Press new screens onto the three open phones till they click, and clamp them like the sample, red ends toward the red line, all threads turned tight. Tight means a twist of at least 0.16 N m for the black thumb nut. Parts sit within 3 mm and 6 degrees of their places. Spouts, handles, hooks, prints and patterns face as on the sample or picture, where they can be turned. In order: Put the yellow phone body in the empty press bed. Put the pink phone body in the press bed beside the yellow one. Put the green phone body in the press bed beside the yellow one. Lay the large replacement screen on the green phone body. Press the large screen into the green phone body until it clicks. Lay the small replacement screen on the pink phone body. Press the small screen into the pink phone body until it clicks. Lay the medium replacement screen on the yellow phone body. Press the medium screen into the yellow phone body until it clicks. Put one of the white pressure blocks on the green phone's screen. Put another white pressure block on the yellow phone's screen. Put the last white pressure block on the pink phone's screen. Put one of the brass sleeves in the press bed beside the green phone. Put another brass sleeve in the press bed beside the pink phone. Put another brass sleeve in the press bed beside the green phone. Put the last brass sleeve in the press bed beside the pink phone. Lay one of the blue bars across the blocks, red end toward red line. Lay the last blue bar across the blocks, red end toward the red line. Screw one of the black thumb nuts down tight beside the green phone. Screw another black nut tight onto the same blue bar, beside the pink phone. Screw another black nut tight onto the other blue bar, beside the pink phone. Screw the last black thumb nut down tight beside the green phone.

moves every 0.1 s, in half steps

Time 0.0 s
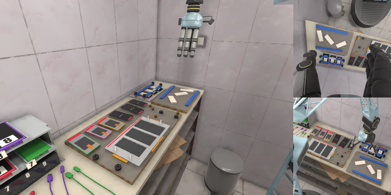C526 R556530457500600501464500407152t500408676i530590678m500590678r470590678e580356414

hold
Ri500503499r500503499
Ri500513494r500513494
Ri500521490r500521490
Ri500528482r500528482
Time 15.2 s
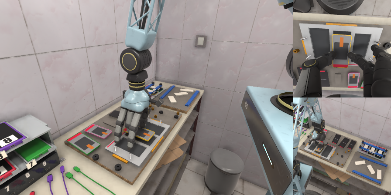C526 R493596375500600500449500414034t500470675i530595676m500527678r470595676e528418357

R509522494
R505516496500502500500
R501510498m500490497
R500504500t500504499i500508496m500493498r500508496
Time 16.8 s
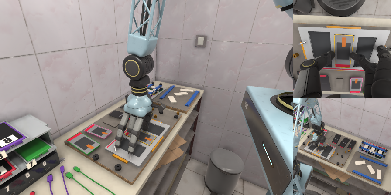C526 R496600376501600502448502415046t500466676i530609669m500535678r470610668e525421357

R500490500i500530472m500496500r500531471
R501484503495500504500t500501500i500525477m500497499r500524478
R494466501i500513488m500492498r500513489e538476512
R481448499t500504499i500500499m500487496r500499501e542468495
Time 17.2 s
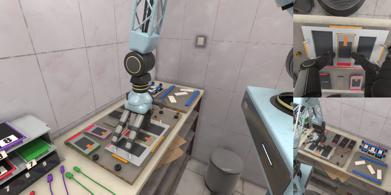C526 R496596377500600500448500414046t500467676i530631650m500536679r470632650e529418358

R448452505t500507499i500493507m500487497r500492508e519482487
R413468510497500500500t500500501i500497503m500499500r500496504e491502489
R392486512t500499501e467522492
R387496512m500503502r500502498
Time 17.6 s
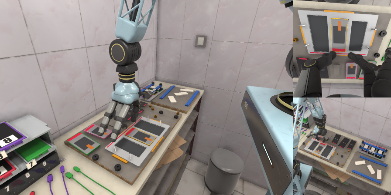C526 R481589379499600499448499414037t500469676i530625657m500529677r470624658e529417355

R385500510
R384500509500498500500
R388504510r500502498
R397510509
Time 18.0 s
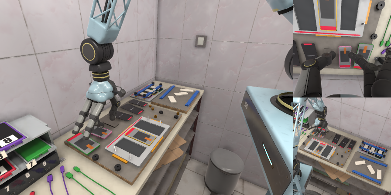C526 R457589381500600499449499414038t500468676i530625657m500530678r470622659e518426355

R422524507
R452532503
R479526502
hold
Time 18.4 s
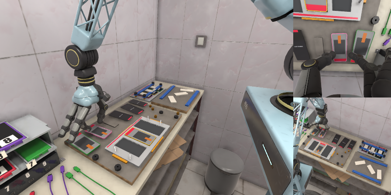C526 R446595382500600498449499414038t500468676i530625656m500530678r470622659e510434356

hold
hold
R507512500502492501500
R512524501503488499500
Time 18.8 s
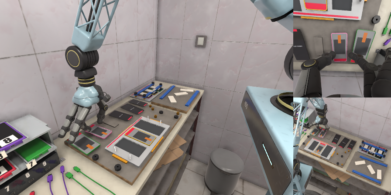C526 R446595382499600499451499413038t500468676i530625656m500530678r470622659e510434357

R512530501503488499500
R507526500
hold
R502506501
